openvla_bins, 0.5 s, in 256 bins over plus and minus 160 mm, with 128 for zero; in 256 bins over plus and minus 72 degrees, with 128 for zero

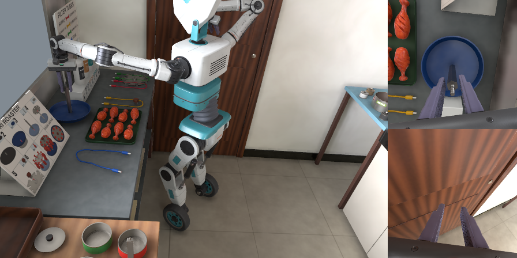R 140 -650 1965, 28 25 93, 86 37 -36, 36. L -679 -212 1577, -10 81 58, -97 6 -25, 31. Base. Camera 1793, 10 -81 -58

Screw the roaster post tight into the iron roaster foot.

128 128 128 128 128 128 71 128 128 128 128 128 128 0 128 128 128
